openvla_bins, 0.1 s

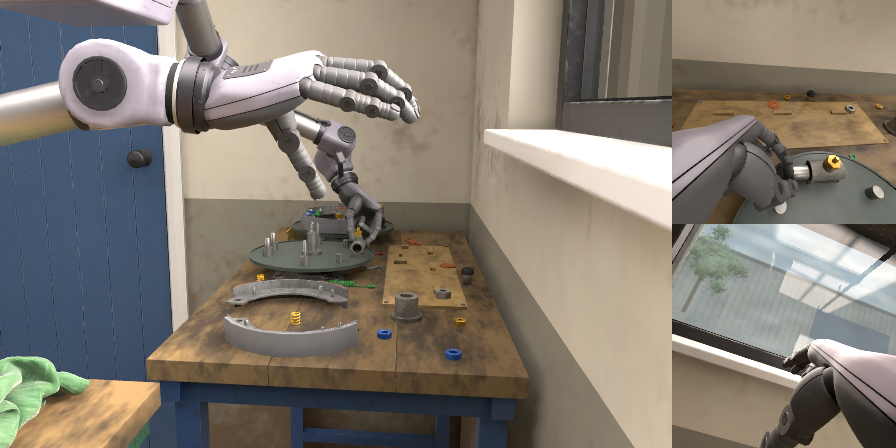R 21 -72 568, 72 62 30, 69 -62 -37, 96, tips 15 -12 123, 26 105 124, 5 106 125, -16 106 122, -40 102 103. L 53 34 1366, -21 87 -45, -96 -28 -9, 8, tips 15 -31 124, 22 -63 126, 5 -45 63, -12 -43 56, -28 -41 51. Base. Camera 346, 0 -98 -19

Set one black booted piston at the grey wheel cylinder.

128 128 128 128 128 128 255 128 128 128 128 128 128 128 128 128 128 128 128 128 128 128 128 129 126 128 128 128 0 128 128 128 128 128 128 128 128 128 128 128 128 128 128 128 128 128 128
